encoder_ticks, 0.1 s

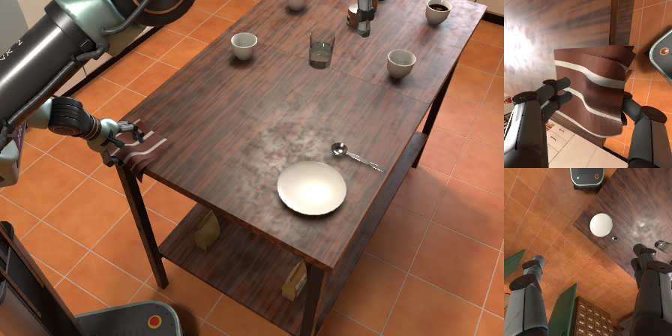R joints 110 -20 6 8 -115 -68, 622 -15 591, 0 0 -100, 0 100 0, 126, tips 0 -75 146, 12 74 147, -12 74 147. L joints -55 2 121 -24 -41 56, 210 308 29, 46 27 -85, -64 -56 -53, 55, tips 0 40 146, 12 -33 147, -12 -31 146. Torso joints 941. Camera 357 -608 951, 13 64 -76, 98 -21 -1
3302,1816,2114,2134,742,1279,126,0,-75,146,12,74,147,-12,74,147,1421,2069,3430,1773,1582,2689,55,0,40,146,12,-33,147,-12,-31,146,941

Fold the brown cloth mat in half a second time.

3302,1816,2114,2134,742,1279,126,0,-75,146,12,74,147,-12,74,147,1418,2063,3426,1767,1589,2688,46,0,35,146,12,-28,147,-12,-26,146,941
